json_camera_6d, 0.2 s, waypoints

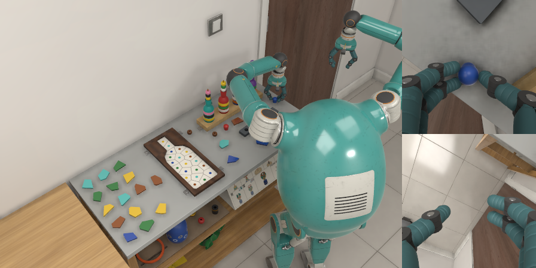R 648 -323 1931, 4 70 72, -94 -22 26, 45, tips 0 -32 145, 12 30 146, -12 31 146. L 378 -185 2129, 3 70 71, -99 -9 13, 21, tips 0 20 145, 12 -19 146, -12 -17 147. Base. Camera 1434, -4 -70 -71
{"right": {"position": [0.648, -0.323, 1.931], "rotation": [-0.334, 0.684, -0.648, -0.942, -0.216, 0.258], "gripper": 0.045, "thumb": [0.000, -0.032, 0.145], "index": [0.012, 0.030, 0.146], "middle": [-0.012, 0.031, 0.146]}, "left": {"position": [0.378, -0.185, 2.129], "rotation": [-0.152, 0.711, -0.687, -0.988, -0.086, 0.130], "gripper": 0.021, "thumb": [0.000, 0.020, 0.145], "index": [0.012, -0.019, 0.146], "middle": [-0.012, -0.017, 0.147]}, "base": [0.000, 0.000, 0.000]}

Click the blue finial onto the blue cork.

{"right": {"position": [0.648, -0.323, 1.931], "rotation": [-0.334, 0.684, -0.648, -0.942, -0.216, 0.258], "gripper": 0.046, "thumb": [0.000, -0.032, 0.145], "index": [0.012, 0.031, 0.146], "middle": [-0.012, 0.030, 0.146]}, "left": {"position": [0.378, -0.185, 2.129], "rotation": [-0.152, 0.711, -0.687, -0.988, -0.086, 0.130], "gripper": 0.018, "thumb": [0.000, 0.021, 0.145], "index": [0.012, -0.015, 0.146], "middle": [-0.012, -0.017, 0.146]}, "base": [0.000, 0.000, 0.000]}
